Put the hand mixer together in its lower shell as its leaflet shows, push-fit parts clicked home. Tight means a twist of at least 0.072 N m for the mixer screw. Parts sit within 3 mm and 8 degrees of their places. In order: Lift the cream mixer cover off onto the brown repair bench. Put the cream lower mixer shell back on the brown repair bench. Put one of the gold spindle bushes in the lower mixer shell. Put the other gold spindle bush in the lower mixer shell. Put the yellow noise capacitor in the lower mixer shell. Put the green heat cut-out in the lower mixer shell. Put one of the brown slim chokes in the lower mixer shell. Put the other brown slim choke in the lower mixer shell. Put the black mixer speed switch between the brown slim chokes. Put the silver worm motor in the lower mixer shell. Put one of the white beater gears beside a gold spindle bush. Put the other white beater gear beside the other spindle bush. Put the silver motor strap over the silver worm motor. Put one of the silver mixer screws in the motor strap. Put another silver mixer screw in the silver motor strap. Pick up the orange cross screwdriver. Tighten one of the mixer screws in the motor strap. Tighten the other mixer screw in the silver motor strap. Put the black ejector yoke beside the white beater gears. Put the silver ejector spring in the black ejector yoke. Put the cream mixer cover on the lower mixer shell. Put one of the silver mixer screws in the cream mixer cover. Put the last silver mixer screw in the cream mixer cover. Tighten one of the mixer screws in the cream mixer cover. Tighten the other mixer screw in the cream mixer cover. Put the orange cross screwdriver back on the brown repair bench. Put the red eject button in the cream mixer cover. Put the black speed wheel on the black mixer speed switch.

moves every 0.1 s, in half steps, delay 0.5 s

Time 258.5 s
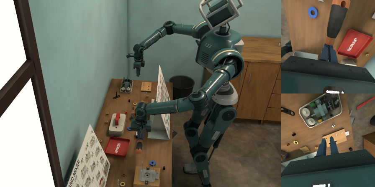C534 R502786727500600500525500597014e559709770 L507790558500600500401500511005e577714546

L500396550489550505500e495454504
L501408563490552507500
L501422572491554508500
L499434581492554508500
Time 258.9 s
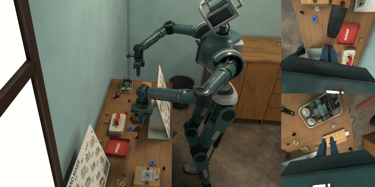C534 R502786727500600500525500597014e559709770 L507764561497600494407499536005e580703542

L499448588493554510500
L501458591494554511500
L502466593496554511500
L500474594496552511500
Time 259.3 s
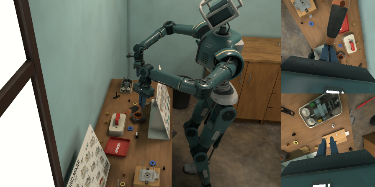C534 R502786727500600500525500597014e559709770 L507742573489599489428500569005e579694542

L501480596499554512500e476484526
L501484598501554513500
L503488597501552513500
L504494599501552513500
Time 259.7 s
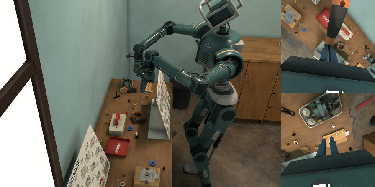C534 R502786727500600500525500597014e559709770 L507731592477597490463500593005e574689546

L503496601504554514500
R500498500 L503498601506554513500
R500488500497500499500 L506502602507554510500
R501474497492500497507 L506506604507554510500
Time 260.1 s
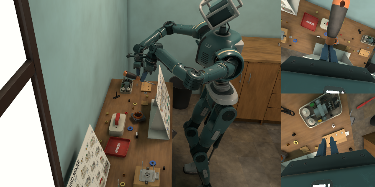C534 R502786727500600500525500597014e559709770 L507727614466594501503500600005e569687552

R500456496485502496500 L505512607508552509500
R502438495478506494526 L507518610510552509500
R503420492468508492500 L510526612510554509500
R506406489458510490527 L512536611510554509500e474532555
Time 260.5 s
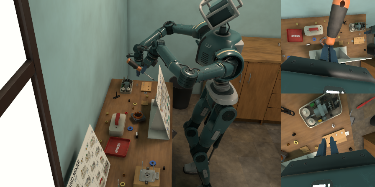C534 R502786727500600500525500597014e559709770 L508726637461590518544500590005e562688559

R509398490449512489500 L511552604512550508500
R513392490445512489500 L511568594513546505500
R516392491445510489500 L508584573511542504500
R516392491450510491500 L507590550510536502500
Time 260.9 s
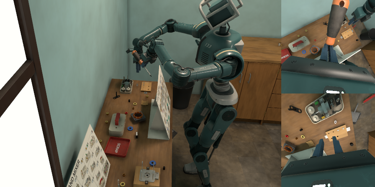C534 R502774726504599486528512595034e561706773 L509730661468586539576500565005e556693570

R518398492458510494500e529484522 L504584529507528501500
R519416489467506495500 L503568512504520500500
R516466476481504497500 L502546504504512500500
R510514463 L501528502503506501500
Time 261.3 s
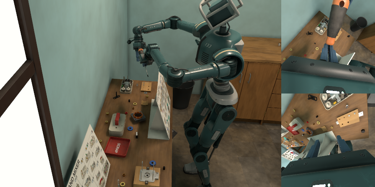C534 R505751724508586449537545581056e568703780 L512742683482581556595500531005e551702582

R505532463 L500514500
R503530468 L499506498
R504520479
R501510488 L500502500
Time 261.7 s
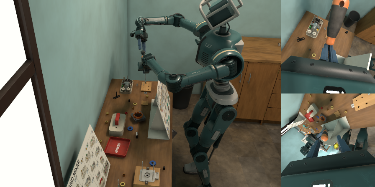C534 R509731722507568427544564563056e575700785 L513759689493578562599500512005e551715589

R499506494
L500500500500502500500
hold
R500500500
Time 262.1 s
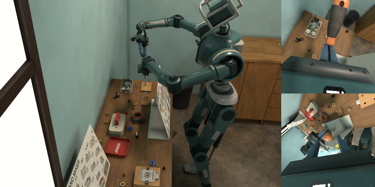C534 R510737714507567426544564563056e575702785 L513762689493578562599500510005e552718589

hold
hold
hold
hold
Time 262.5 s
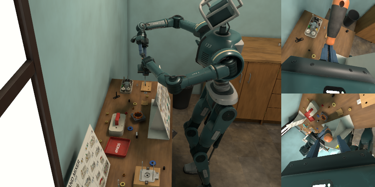C534 R510738713507567426544564563056e574703784 L512762689494578562600500509005e552718589

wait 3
R504506489497498503500
R508516479495498504500
R509526470
R505530463
R504528465501500502500
R503524472
R503516481
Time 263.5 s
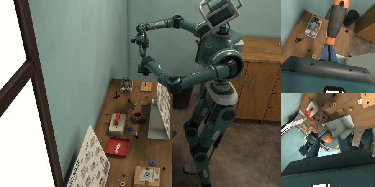C534 R510739712507566425543566562056e574703784 L512762689494578562600500509005e552718589

R501510488500500500460
R500506496500500500460
R499502498500500500460
R500500500
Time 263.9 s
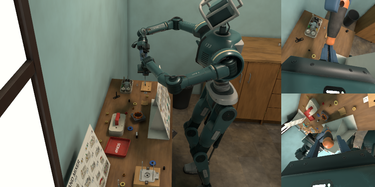C534 R512745704506566425542566562056e573705783 L512762689494578562600500509005e552718589

hold
R500500500500500500460
R500500500500500500462
hold
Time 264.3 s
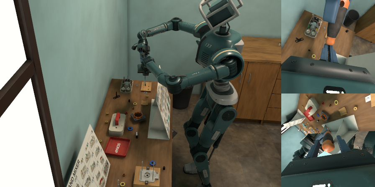C534 R512747702506566425542566562056e572706782 L512762689494578562600500509005e552718589

hold
hold
L502500499500500500525
hold
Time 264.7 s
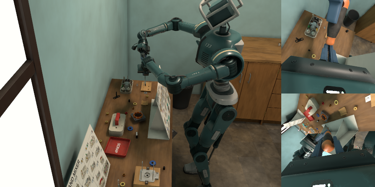C534 R512747702506566425542566562033e572707782 L512762689494578562600500509005e552718589

L500500500
hold
hold
hold
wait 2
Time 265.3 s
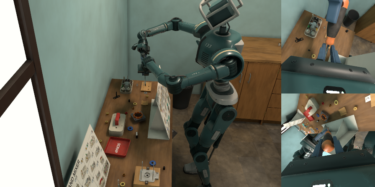C534 R512747702506566425542566562032e572707782 L513762689494578562600500509020e552718589

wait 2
L500494496
L501484487
L502470475
L504456463
L502460445493500499500
L500480415481500497500
R496498506502498499500 L494506396468500497500
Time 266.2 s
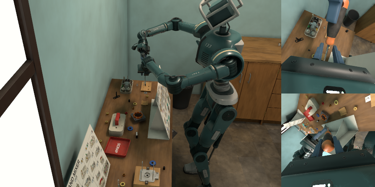C534 R512747702506566425542566562032e572707782 L513762689494578562600500509030e552718589

R489494514507496501500 L489526387456500495500
R475496527519494503500 L487540386447500495500
R460504544530490504500e466478478 L486550384445500494500
R451514558544484507500e455472467 L488558398450500496500
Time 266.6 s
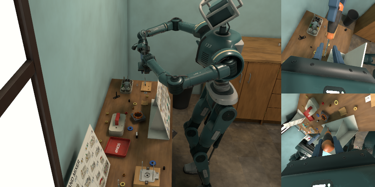C534 R512747702506566425542566562032e572707782 L513754680494579561600500510030e553713581

R442524571559480511500e448472457 L490564423459500496500
R440528572563478514500e449476453 L494558452471500498500
R443526569557480514500e457474458 L497546479482500499500
R451530558550482515500e469484464 L499528494
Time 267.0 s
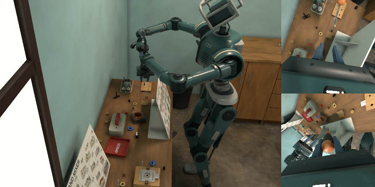C534 R509746705508571430540562568032e570705781 L511758656497594534600500510030e554706574

R460534548541486515500
R472536532529490511500 L500502500
R486536517517492508500
R496532506508496503500
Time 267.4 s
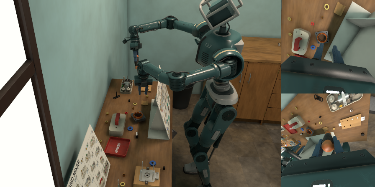C534 R497751719509593465525532591032e559700772 L510771638500600504599500510030e553705576

R501520502
R500510500
R500506500
hold
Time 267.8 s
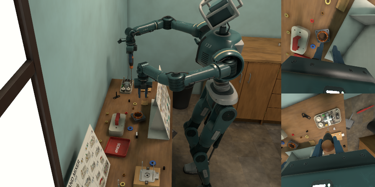C534 R488759730502600496513504599032e554698766 L509775638500600501599500510030e553706578

hold
hold
hold
hold
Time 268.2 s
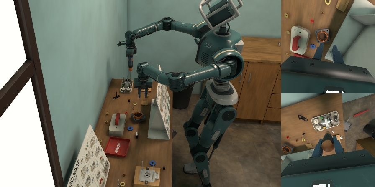C534 R487764731501600500511500599032e553700765 L509775638500600501599500510030e553706578

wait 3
R501502497
R503508497501500502500
R503512497
R501510497
R499508498500520500500
R499508498500558500500
R500508496501582502500
